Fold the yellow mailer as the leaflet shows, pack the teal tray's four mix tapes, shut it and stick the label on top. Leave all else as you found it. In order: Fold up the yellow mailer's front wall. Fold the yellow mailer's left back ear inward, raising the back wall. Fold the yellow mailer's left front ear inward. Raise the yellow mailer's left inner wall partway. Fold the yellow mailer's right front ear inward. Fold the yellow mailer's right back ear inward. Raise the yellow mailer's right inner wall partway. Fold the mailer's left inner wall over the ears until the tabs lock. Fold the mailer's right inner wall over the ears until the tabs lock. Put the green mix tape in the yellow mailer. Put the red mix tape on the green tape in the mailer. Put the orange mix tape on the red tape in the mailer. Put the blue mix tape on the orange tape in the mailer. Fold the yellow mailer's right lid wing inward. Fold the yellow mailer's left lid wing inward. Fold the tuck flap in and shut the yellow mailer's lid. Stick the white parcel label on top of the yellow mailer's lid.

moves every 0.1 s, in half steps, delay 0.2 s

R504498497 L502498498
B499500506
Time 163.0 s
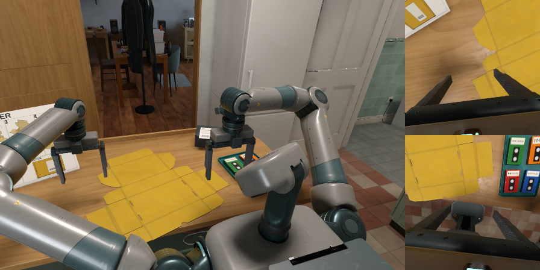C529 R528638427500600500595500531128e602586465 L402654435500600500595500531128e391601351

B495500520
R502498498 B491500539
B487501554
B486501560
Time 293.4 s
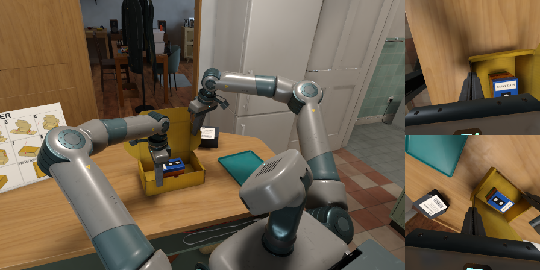C529 R499639498479596518434499425002e596580465 L467670449499600500462500593002e424587377

Le508492503
hold
L502490498
L500478498502500500518
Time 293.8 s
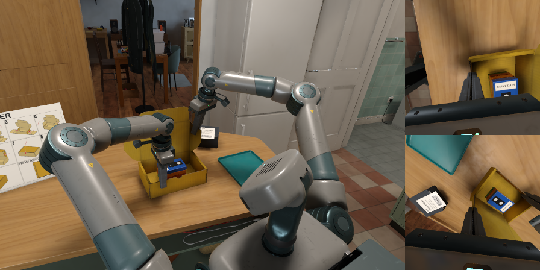C529 R499639499479597515439499421002e595582466 L470670447500600500456500590002e426585377

L488438500504500497500
L470402500505500493506
L432390501508500483500
L395400502513500474506e436516428
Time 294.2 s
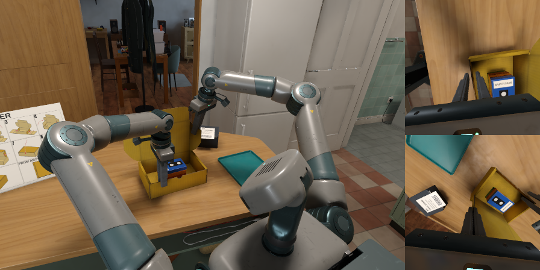C529 R499639499478597515440499420002e595582466 L469665448500600501456500590026e426584376

L367416504516500468500
L356426509518498465505
L359438533520498465500
L367452558521494463506
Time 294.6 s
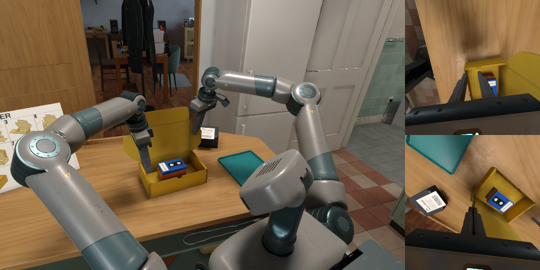C529 R499639499478597515440499420002e595582466 L456650448512599506456500590032e417584364

R500500498 L378466583521494463500
L387474594521492463504e499566565
L418484578517492474500
L456492546510494485503
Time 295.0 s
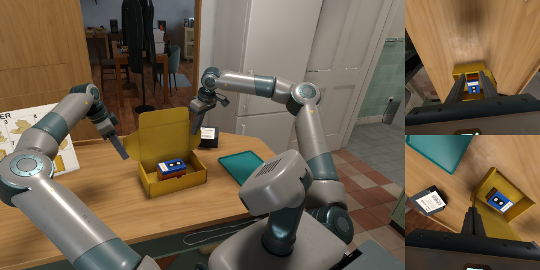C529 R498639499478597515440499420002e595582466 L431640459535592519454500589047e408595361

L486496518
hold
hold
hold
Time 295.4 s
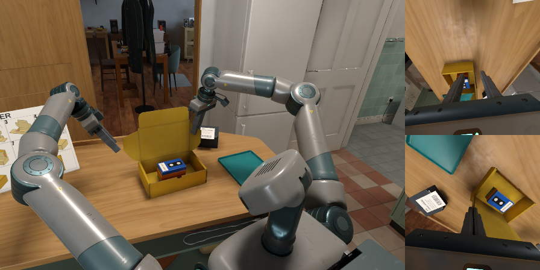C529 R498639499479597515440499420002e595582466 L423639467544587524451500587050e409601368

L518514514500502500500
L536528525500504500500
L549542534
L550544530500502500494
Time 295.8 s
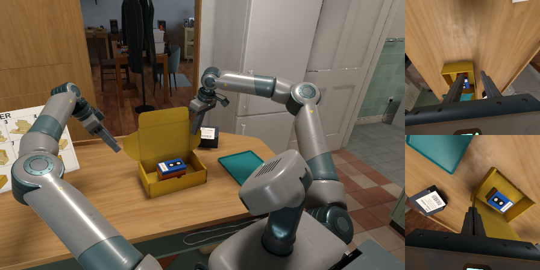C529 R498639499478597515440499420002e595582466 L423639467544587525451500587050e410601369

L541536521
L528524512
L515512506
hold
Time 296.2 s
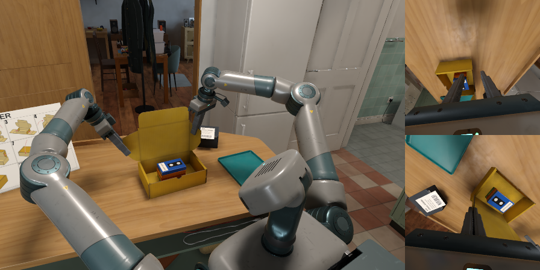C529 R498639499478597514440499420002e595582466 L431646472544587523453500588050e411604373

hold
L502498498500500500489
hold
L502498498500500500468
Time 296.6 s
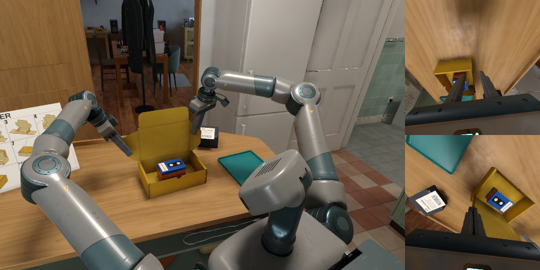C529 R498639499478597514440499420002e595582466 L433648473544587524453500588032e411604373

hold
hold
L500498498502500502500
hold
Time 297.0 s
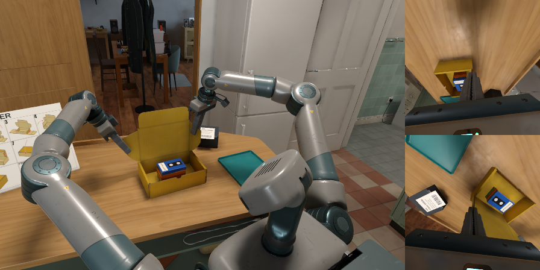C529 R498639499478596515440499420002e595582466 L433648473544587523453501588002e411604373

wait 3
R501500496500508500500 L505498493502482502500
R503500494502516500500 L510500485504462501500
R501502490502524502500 L519500477504434503500e467456408
R500502488502530502500 L526500470504418503500e476438396
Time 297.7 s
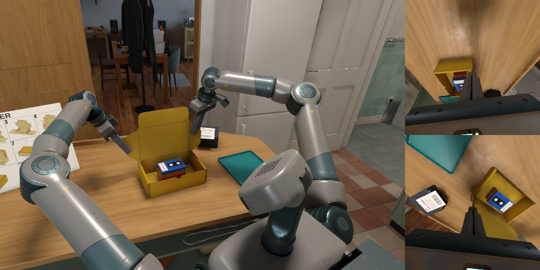C529 R498639499478596516439499421002e595582466 L433648473543587525449501586002e411604373

R498502488500532502500 L532500471504410501500e495422406
R499502490500532502500 L535502473504410501500e518410427
R499502490500532502500 L538502479506412499500e544398452
R499502490500530502500 L538502485506414499500e575380476
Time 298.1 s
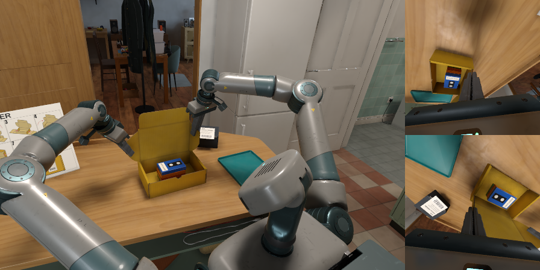C529 R498639497480595522427500432002e595579464 L437648469526586544416498554002e406595356

R499502490501530504500 L539502489506416499500e605372500
R499502490501530504500 L539502493506416499500
R499502490503530504500 L540504497506416499500
R500504488505528507500 L540504499510418499500
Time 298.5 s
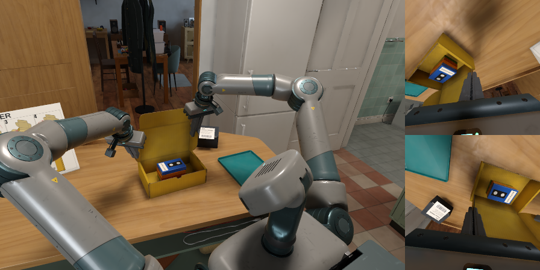C529 R497639496482595527417500444002e593576461 L442648467505584554401497513002e416576349

R502504484509526509500 L538506501514420498500
R505508479516520512500 L532510500521436503500e660432553
R509512475524516517500 L524516495527456506500e616458539
R512516470529510518500 L517522488532478512500e552488527
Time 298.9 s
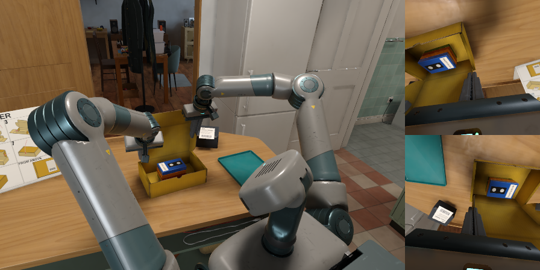C529 R497640494484592535408499460002e592572459 L448649466476580556408500461002e442557354

R512520468533506520500 L512526482534492516500e487516524
R514524468537502519500e524484485 L508528483535498518500e439542530
R516526468539498519500e520498499 L506530485537502519500e413564540
R516528470541492517500e511508507 L504532487537506521500e398586550
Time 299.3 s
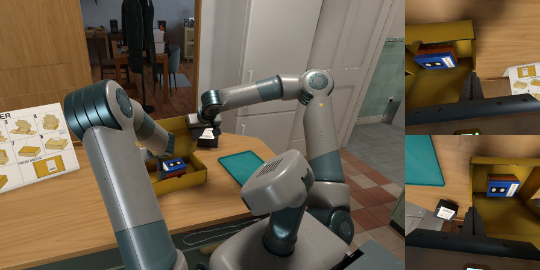C529 R499642490477582552406496465002e596567454 L451652464463565566414502449002e455552359

R516528472538490513500 L504530487533510522500e396600552
R511520478527490508500 L503522492522508515500e420580539
R506512485 L503514496511506507500e455548522
L502506498e480520505
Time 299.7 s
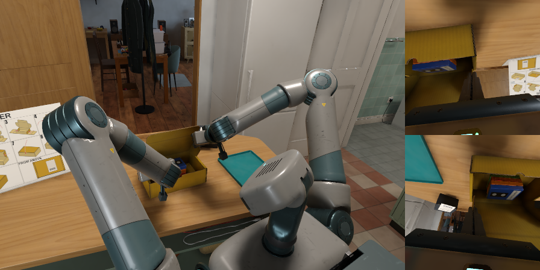C529 R501647486468565569408496460002e599567453 L451657462458543580412502453002e440564366

hold
hold
hold
R500498498500500500500
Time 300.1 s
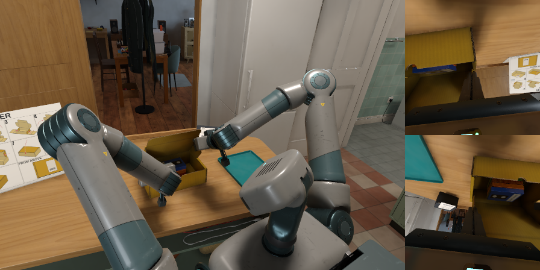C529 R502648485466561571409497459002e598567454 L451658462458539582411502454002e435569369

hold
hold
hold
R500498498
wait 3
R500498498500500500510
hold
hold
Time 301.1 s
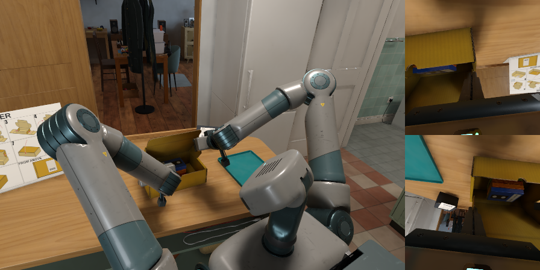C529 R502648485466561571409497459002e598567454 L451658462459540582411502454002e435569368

hold
R503498496498500498500
R515500476480496487500e524516515
R526498454462490475500e538516513
R534488439462490475500
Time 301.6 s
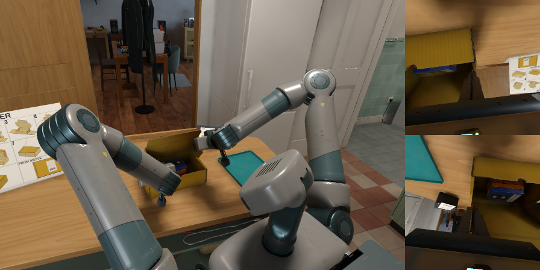C529 R502648484467562571409498459012e598567454 L452658462459540582411502454002e435569368

R534474439476490483500
R545460462490474489500
R561450492494452489500
R565444521500432482500
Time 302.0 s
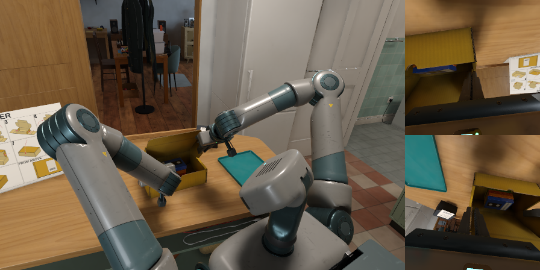C529 R507647477471577557411501455012e605568454 L452658462459540582411502455002e435569368

R550436540505422475509e615558517
R524432547514418470500e566544513
R505428550520416467511e530530514
R488428544524414467500e500520516
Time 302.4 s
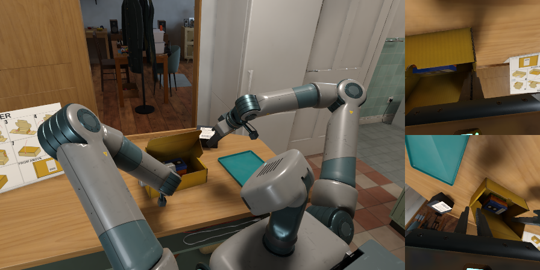C529 R517637479461581544434509425021e625575455 L452658462459540582411502455002e435569368

R475428538526416466511
R444428522528418470500
R409428502531420472509
R379436482531424474500
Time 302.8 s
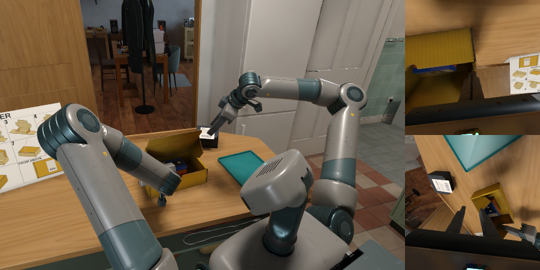C529 R515625486458584534479528406043e628579457 L452658462459540582411502455002e435569368

R362444466527432478508e361468501
R362464448520448483500e362468492
R365488429509468489506e367472486
R393510422501484494500e391480484
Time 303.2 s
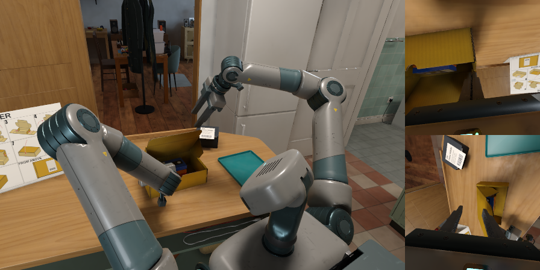C529 R496615484457585529524542412060e611575459 L452658462459540582411502455002e435569368

R432526426496494497500
R470536441494498497500
R498544456489498495500
R508552469485498494500
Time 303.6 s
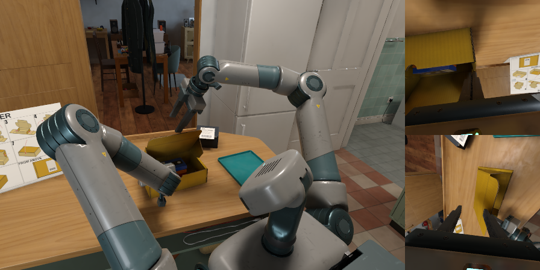C529 R479616473458587525535541416066e592571457 L452658462460540582411502455002e435569368

R507564477481498492500
R504576481480498487500
R502588486483498478500
R499584494491500479500
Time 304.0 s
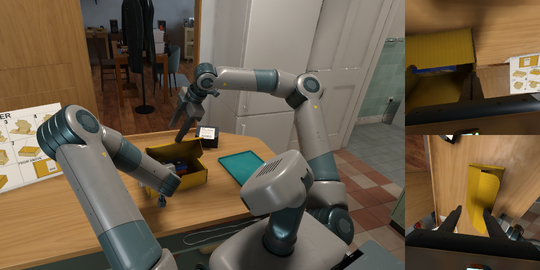C529 R480624468461591517537532413066e590573459 L452658462459539583411502455002e434570369

R494574503505502489500e473514508
R493556511512502500500e492506503 L500500498
R492544517515502508493
R491532521515502508500
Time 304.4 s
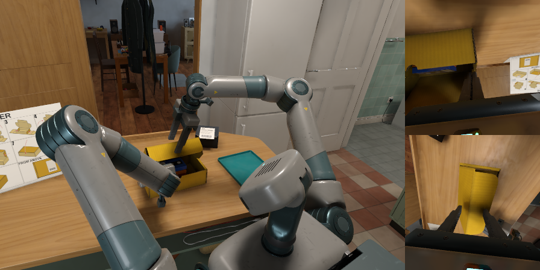C529 R479637467470595513540525412066e584577462 L452658462460539583411502455002e434570369

R491522521515502508490
R492514517513502506500
R495506511509502505492
R501500504498500500500
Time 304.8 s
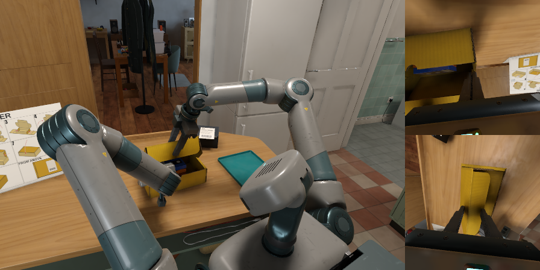C529 R478642470467592521538534414049e585577462 L451658462459540582411502454002e435570368

R507494491483498490497
R509492489478498489500
R509494489483498490517
hold
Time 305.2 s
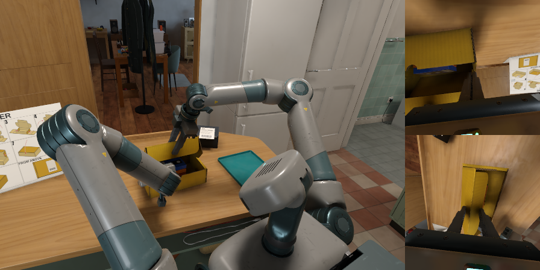C529 R478642470468593519539531413040e585577462 L452658462459540582411502455002e435570369

R503496496
hold
hold
hold
